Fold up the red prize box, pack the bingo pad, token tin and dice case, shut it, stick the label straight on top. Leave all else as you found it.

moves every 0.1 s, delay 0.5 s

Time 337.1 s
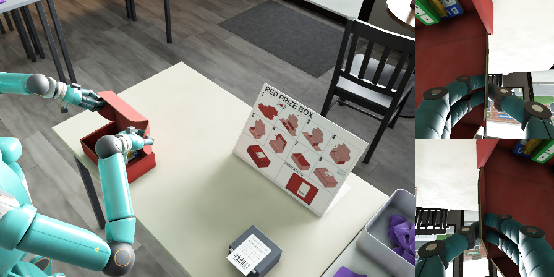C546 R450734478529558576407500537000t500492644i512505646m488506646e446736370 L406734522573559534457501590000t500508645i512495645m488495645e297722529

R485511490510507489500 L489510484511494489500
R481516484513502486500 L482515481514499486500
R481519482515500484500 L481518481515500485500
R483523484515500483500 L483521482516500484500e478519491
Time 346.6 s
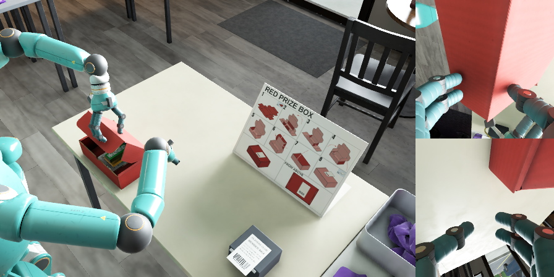C546 R469758481499579561426458553026t500478646i512521647m488521646e461704370 L422732479512590458566524571056t500537645i512464646m488464647e343673523

R475514510
R483508501
R490504497500500500500
R495501497 Lt500500499
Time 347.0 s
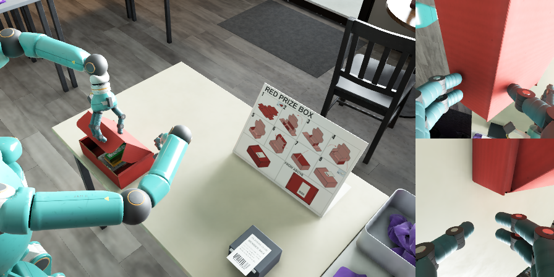C546 R467764489471582549432447550026t500478646i512521647m488521646e457709391 L422732479512590458566524571056t500537646i512463646m488464647e343673523

hold
hold
hold
L501503500503500497500t500502500i500499500m500497500
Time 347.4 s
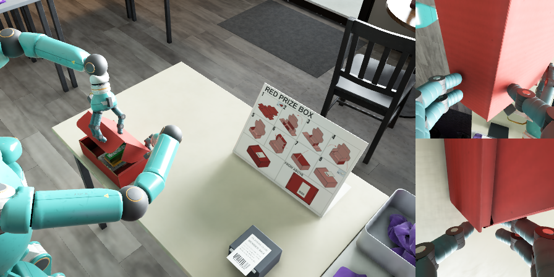C546 R456770494467582546433445550026t500478646i512521647m488521646e455713396 L422732479512590458566524571056t500537646i512464646m488464647e343673523

L501506500506500494500
L502509502508500492500i500499500m500498500
L503513504510501490500
L504517504509501492500
